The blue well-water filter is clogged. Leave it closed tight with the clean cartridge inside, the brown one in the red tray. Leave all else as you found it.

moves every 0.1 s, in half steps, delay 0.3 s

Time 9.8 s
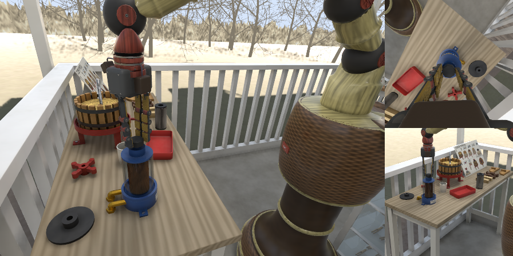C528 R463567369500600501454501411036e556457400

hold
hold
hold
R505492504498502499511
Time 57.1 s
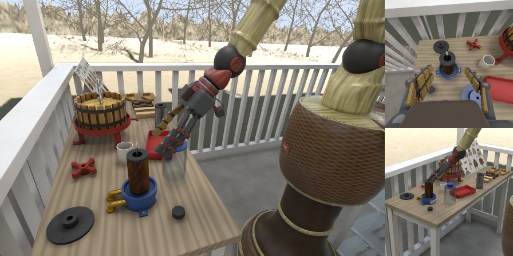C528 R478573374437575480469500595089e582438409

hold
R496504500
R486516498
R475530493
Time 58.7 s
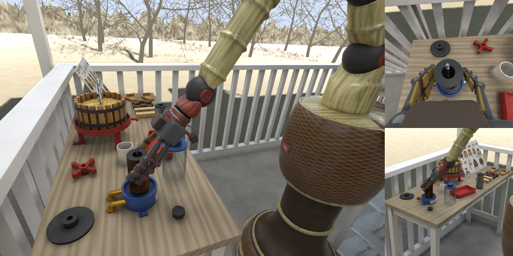C528 R461592368438575479467500595070e566457404

hold
hold
hold
hold
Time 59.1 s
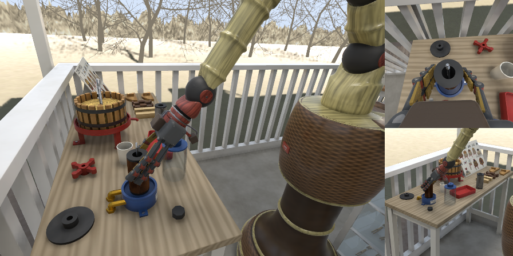C528 R461592368438575479468500595071e566457404

hold
hold
hold
hold
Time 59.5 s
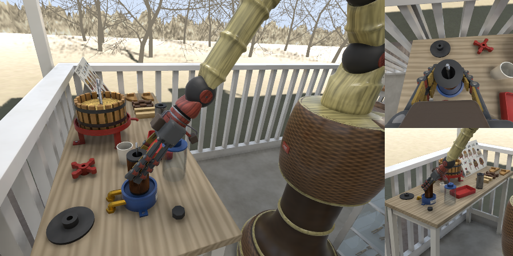C528 R461592368438575479468500595057e566457404

hold
hold
R503480503
R503462503
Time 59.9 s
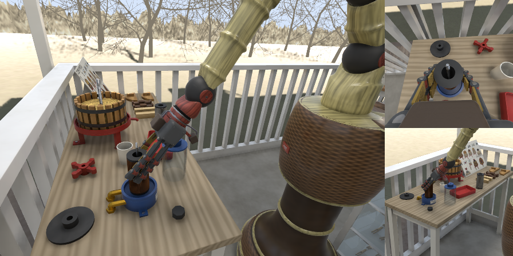C528 R461592368438575479468500595056e566457404

R501442503
R502430501
R500414500
R500400500
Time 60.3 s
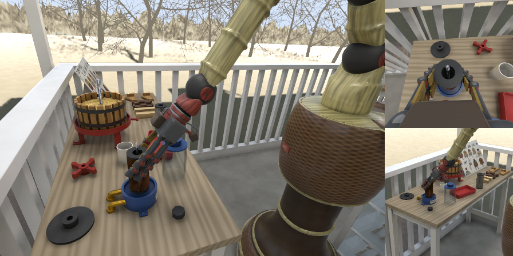C528 R461589368438575479467500595056e567454404

R501390503
R501386503
R501386503
R500390509498502499500
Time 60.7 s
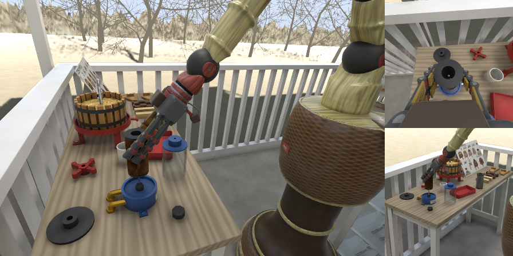C528 R461572368438575479467500595056e574445407

R502408529498504499500
R504432554500508500500
R508464582500512500500
R509490603500514500500
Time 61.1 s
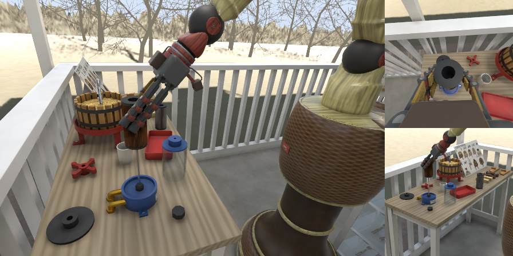C528 R462550369438575479468500595056e584433410

R512512612500516500500
R512522612500516500500
R510530611502516501500
R510532611502516501500
